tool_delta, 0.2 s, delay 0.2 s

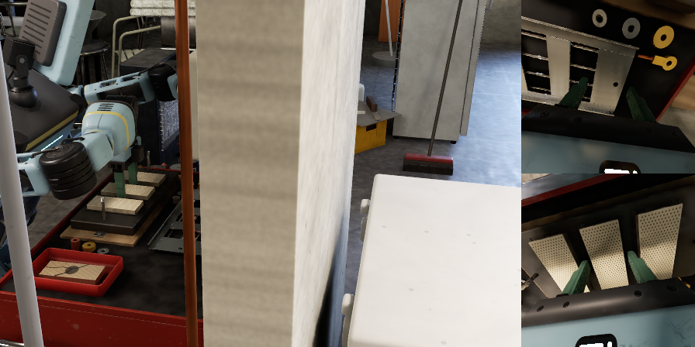R -332 743 1590, 0 100 1, 21 -1 98, 68. L -112 757 1627, -2 100 -1, 21 1 98, 71. Base. Camera 798, 1 40 91, 100 -1 0

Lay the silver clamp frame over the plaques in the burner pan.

R500501458500500500500 L500500500
